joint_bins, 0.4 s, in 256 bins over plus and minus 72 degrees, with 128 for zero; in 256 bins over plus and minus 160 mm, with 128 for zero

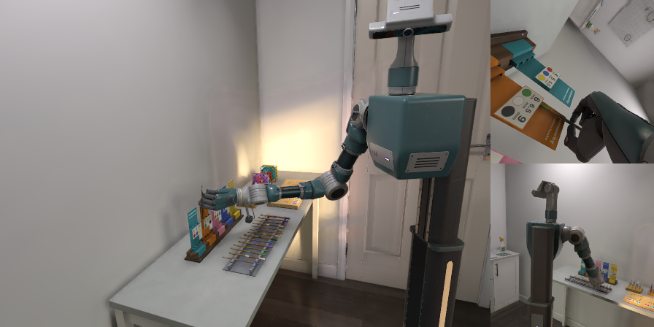R joints 10 27 -15 91 -27 0 -36, 670 -229 201, 92 -40 7, 40 92 3, 0, tips 18 36 106, 19 53 108, 7 44 70, -10 41 62, -21 39 57. Torso joints 793. Base. Camera 523 851 625, -3 -96 -26, -100 4 -5

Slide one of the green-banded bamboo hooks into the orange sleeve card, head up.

128 127 129 127 128 129 128 1 128 128 128 128 128 128 128 128 128 128 128 128 128 128 128 128 128 128 128
